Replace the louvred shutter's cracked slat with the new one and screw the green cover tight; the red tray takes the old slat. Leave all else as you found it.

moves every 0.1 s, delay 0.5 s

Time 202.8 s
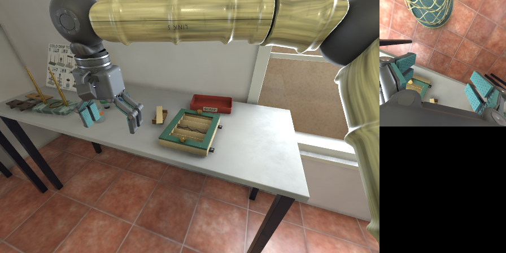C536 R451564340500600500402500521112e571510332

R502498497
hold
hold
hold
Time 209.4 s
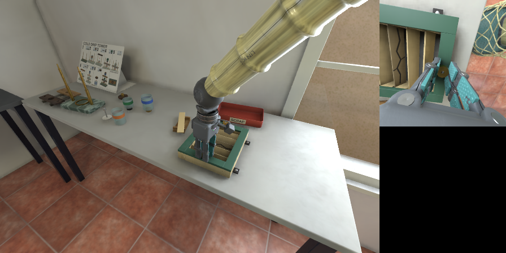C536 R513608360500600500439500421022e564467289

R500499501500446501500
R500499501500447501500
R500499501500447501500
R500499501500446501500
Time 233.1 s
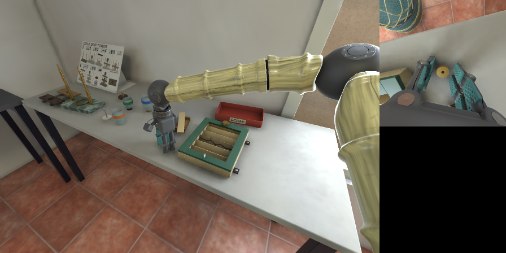C536 R475619383500600500448500585044e583530340

R519490508499537500500
R522493509499544500500
R523494509500548500500
R524494509500550500500e505476485
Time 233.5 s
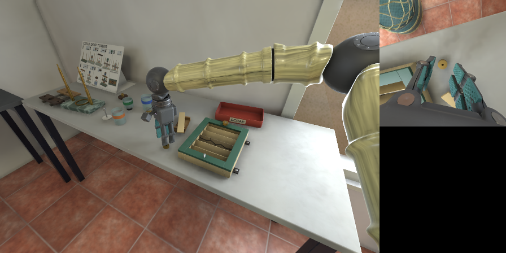C536 R476606383500600500456500590048e585523336

R524494510500550500500e503476484
R524495511500550500500e502478485
R524496510500550500500
R524495510500550500500
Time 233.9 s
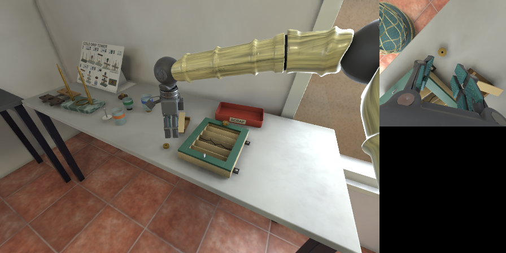C536 R483602386500600500503500600051e588517332

R524495510500550500500
R524496510500550500500
R525497510500549500500e493480486
R524497510500549500500
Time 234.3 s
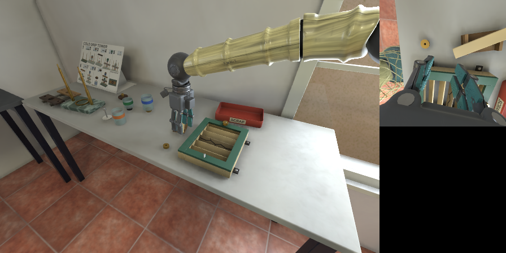C536 R495600391500600500577500564051e590506324

R523497509500550500500
R524498509499550499500
R524498510499549499500
R524498511500549500500e484484489
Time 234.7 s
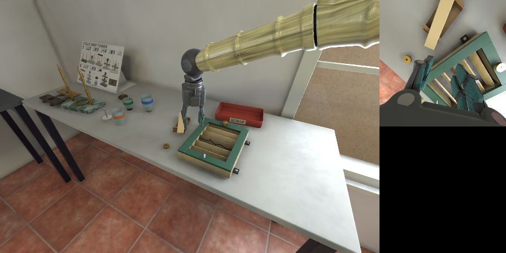C536 R506598396499600500600501494051e589497318

R524499510500550500500
R524499509500550499500
R524499510500550499500
R524500510500550499500
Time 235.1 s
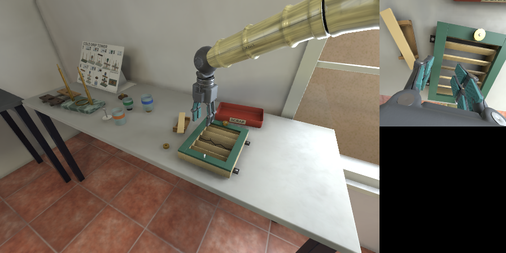C536 R515597400500600500575500434051e586492314

R524500510500549500500
R522501509500546500500e486496498
R520501509500540499500e503502502
R515500507500531499500e511505503
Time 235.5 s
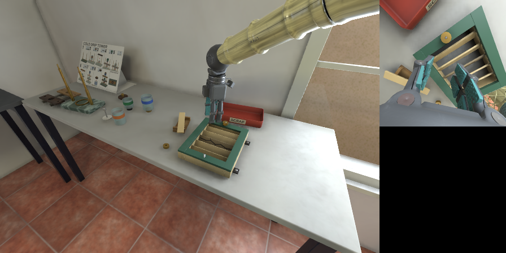C536 R526596404500600500510500400051e579486310

R510501504500520500500e506502501
R504501501500511500500e499500500
hold
hold
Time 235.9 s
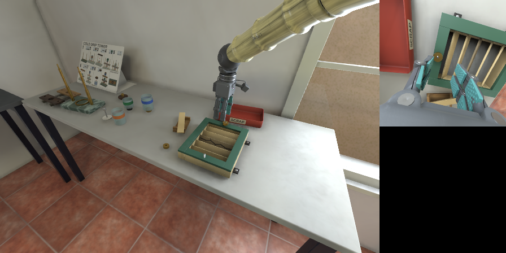C536 R536596408499600500440499420051e572482308

R501500500
hold
R500502500
R500507499
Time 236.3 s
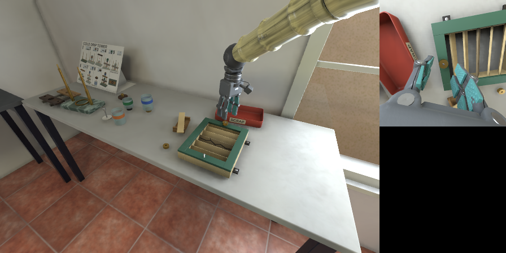C536 R541597410500600500417499444051e574484309

R500513498
R500518498
R500519498
R500516499
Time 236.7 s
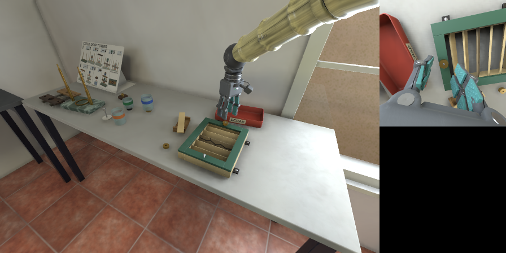C536 R541597410500600500417500444051e574484309

R500511500
R500507500
R500504500
hold
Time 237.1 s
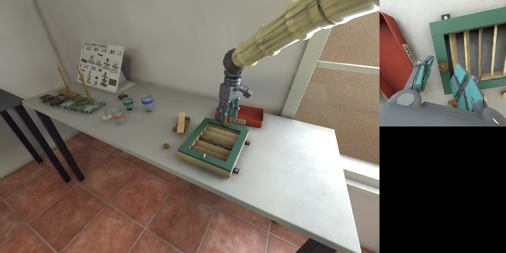C536 R541603410500600500417500444051e574486311

hold
hold
R499500499
R498500499500500500462
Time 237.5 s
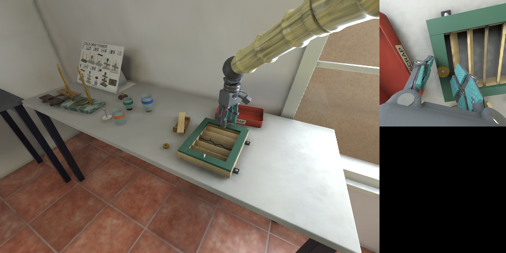C536 R542607410500600500417500444051e574487312

hold
hold
hold
R500500500500499500500
R500500500500489500500
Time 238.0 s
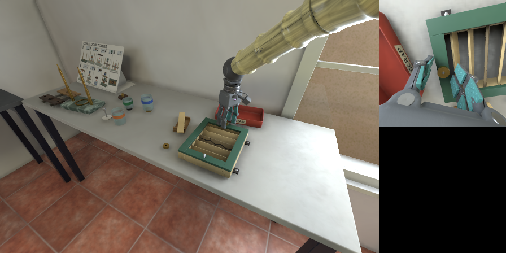C536 R542608410500600500417500444051e574487312

R500500500500477500500
R500499500500463500500
R500499500501453500500
R500499500501448500500
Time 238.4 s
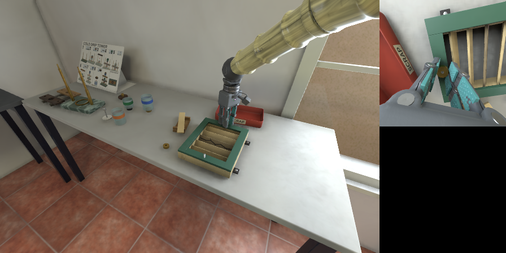C536 R541608409500600500417500444024e574487313

R500499500500448501500
R500499500500448501500
R500499500500447501500e527518504
R499498500500447501500
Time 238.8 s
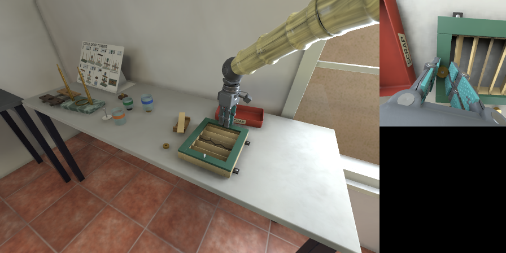C536 R541608409500600499439500421023e580489313

R499498500500448500500
R500498499500448500500
R500498499500448500500
R500498499500447500500
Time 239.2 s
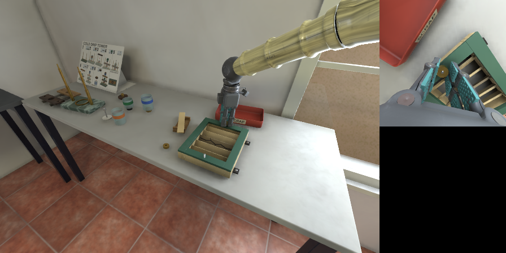C536 R541608410500600500523500403023e597499316

R500498499500447500500
R501498499500447500500
R501498499499448500500
R501498499499448500500
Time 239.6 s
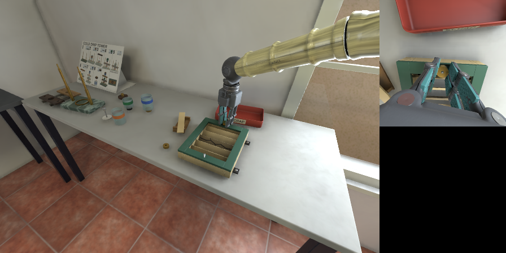C536 R541608410501600500580500440023e604505317

R502498499500447500500
R502497499500447500500
R502497499500448499500
R502497500500448499500
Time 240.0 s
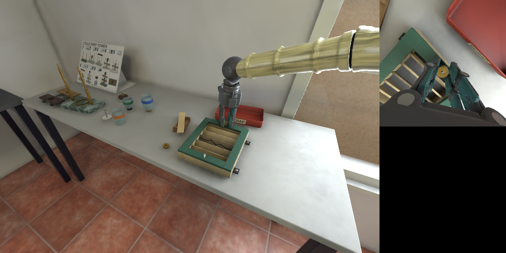C536 R541608410500600501599500515023e613515319

R503497500500447499500
R502497500500447499500
R502497500500448499500
R502497500500448499500
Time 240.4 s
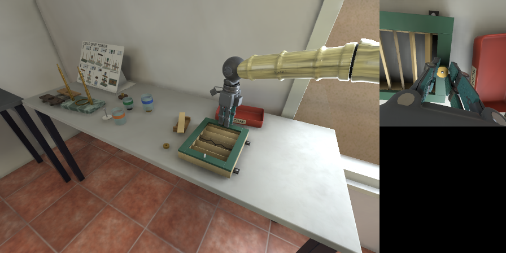C536 R541608409500600500550500586023e620525321

R502497501500447499500
R502497501500447499500
R502497501501448499500
R502497501501447499500
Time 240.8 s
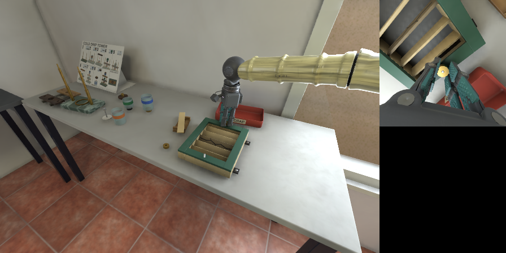C536 R541608409500600500483500599022e622530322

R503497501501447499500
R503497501501448499500
R503497501501450499500
R503497501501458499500
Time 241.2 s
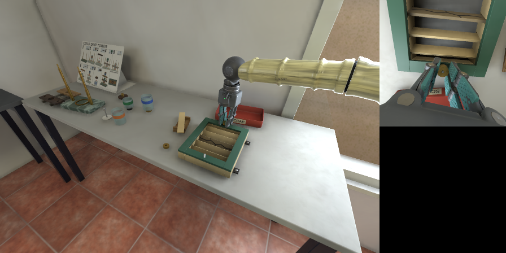C536 R541608409500600499418500557022e625536324

R503497501501470499500
R503497501501484499500
hold
hold
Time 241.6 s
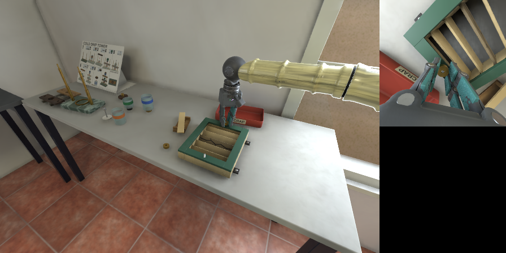C536 R541608409500600500402499482022e626542325

R503497501500501499517
hold
hold
R499500499
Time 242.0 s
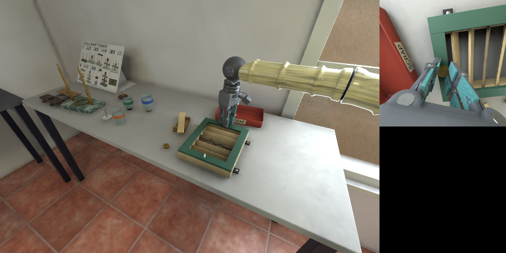C536 R541608409499600500420499439022e627544325

R498501499500502500500
R499500500500512500500
R500500500500524500500
R499500499500538500500
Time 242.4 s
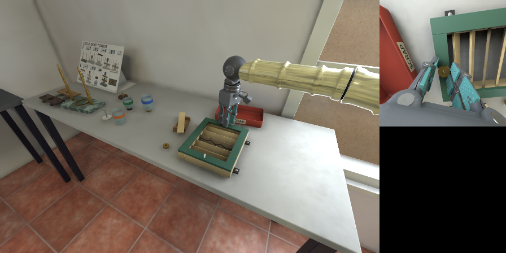C536 R541608410500600499421500439039e627544325

R499500499500548500500
R499499500500552500500
R499499500500552501500
R499500500500553501500
